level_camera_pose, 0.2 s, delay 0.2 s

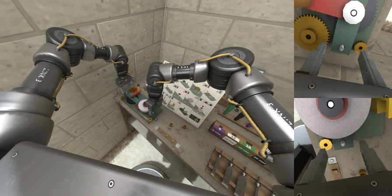R 43 534 356, 1 100 0, 66 0 75, 56. L -161 534 546, 0 100 0, -66 0 -75, 56. Base. Camera 623, 0 76 65, 100 0 0
R511633339501600500566500575056 L460634387500600500434500425056 B500500500

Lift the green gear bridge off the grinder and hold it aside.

R511643339500600500567500574056 L460643387500600500432500427056
